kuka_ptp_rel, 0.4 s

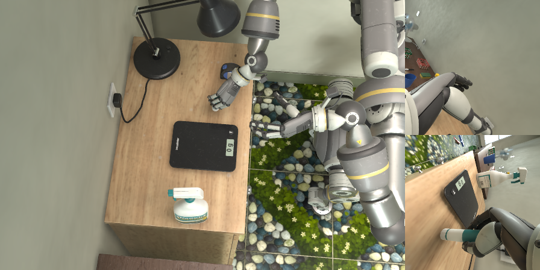R joints 131 14 -124 106 -149 39 -137, 670 80 880, 59 -14 -80, 23 97 0, 18, tips 13 21 104, 18 54 106, 3 50 105, -10 46 102, -23 48 91. L joints 58 89 20 139 63 -76 139, 541 306 1300, 84 -52 -19, -52 -85 1, 81, tips 13 10 103, 18 -89 104, 3 -89 105, -11 -90 102, -24 -88 86. Torso joints 156. Camera 634 876 2477, 4 -39 -92, -100 -9 -1

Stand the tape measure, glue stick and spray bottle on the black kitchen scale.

R: PTP_REL {A1 -0.44, A2 -9.10, A3 7.87, A4 -7.46, A5 11.62, A6 14.21, A7 0.88}
R: GRIP(2.7)
R: SET_thumb({thumb_x 0.0, thumb_y 1.2, thumb_z -0.1})
R: SET_index({index_x 0.2, index_y -2.0, index_z 0.1})
R: SET_middle({middle_x 0.0, middle_y -1.2, middle_z 0.0})
L: PTP_REL {A1 0.21, A2 -0.15, A3 0.22, A4 -0.03, A5 0.19, A6 -0.22, A7 -0.19}
